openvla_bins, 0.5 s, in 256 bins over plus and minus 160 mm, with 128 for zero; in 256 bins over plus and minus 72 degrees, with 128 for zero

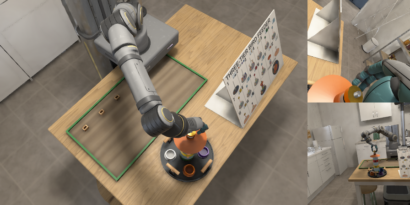R 120 94 772, 7 47 88, 96 -27 7, 34, tips 13 16 105, 20 62 105, 5 63 105. Base. Camera 1001, -7 -47 -88

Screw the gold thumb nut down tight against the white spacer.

128 128 128 128 130 131 29 128 134 128 128 122 128 128 121 128 128 128 128
